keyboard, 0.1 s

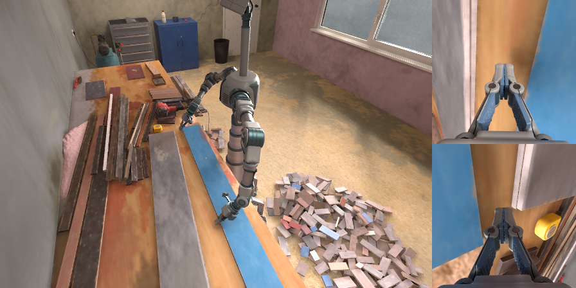R -294 1163 1721, -53 82 -22, -76 -57 -31, 0. L 8 1159 815, -60 80 -6, 75 58 32, 0. Base. Camera 1950, 0 61 79, 100 0 0

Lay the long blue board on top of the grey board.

R> f7 L> d1 f7
